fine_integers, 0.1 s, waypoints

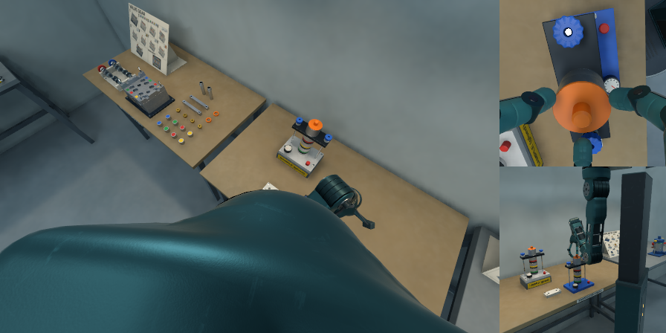R 317 -196 242, 0 -1 -100, -45 89 -1, 55, tips 0 -36 152, 31 18 152, -31 18 152. Base. Camera 90 18 893, 43 13 -89, 29 -96 0
31703,-19559,24209,7324,-30535,105,5470,0,-3599,15238,3062,1768,15229,-3083,1780,15215,0,0,0

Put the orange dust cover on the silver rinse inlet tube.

31348,-19773,25802,7312,-30536,-23,5417,0,-3610,15235,3066,1777,15211,-3099,1781,15209,31,0,-1
